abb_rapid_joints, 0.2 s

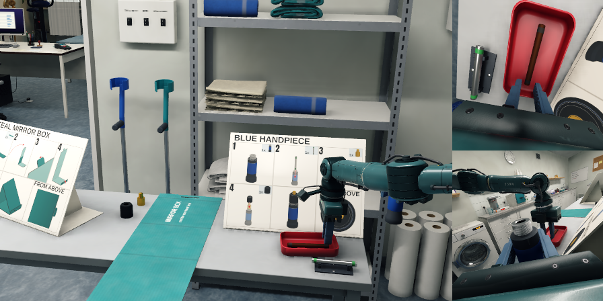R joints 32 58 -68 110 14 21 -143, 433 -83 147, 43 90 0, 90 -43 0, 42. L joints 78 6 -98 50 -94 75 -108, 575 49 40, 2 1 -100, 43 -90 0, 26. Torso joints 468. Base. Camera 207 1359 745, 44 -84 -32, -88 -47 1
T_ROB_R: MoveAbsJ [32.5,57.9,-68.2,109.5,14.3,21.4,-143.5], vmax, fine, tool0;
T_ROB_R: g_MoveTo 41.6;
T_ROB_L: MoveAbsJ [78.1,5.9,-98.3,50.3,-94.4,74.7,-108.3], vmax, fine, tool0;
T_ROB_L: g_MoveTo 25.5;
Set_torso [467.9];
Set_base [0.0,0.0,0.0];

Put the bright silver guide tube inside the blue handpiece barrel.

T_ROB_R: MoveAbsJ [32.6,58.0,-68.2,109.7,14.3,21.2,-143.4], vmax, fine, tool0;
T_ROB_R: g_MoveTo 31.7;
T_ROB_L: MoveAbsJ [81.9,11.5,-97.5,60.3,-93.4,78.1,-105.8], vmax, fine, tool0;
T_ROB_L: g_MoveTo 39.9;
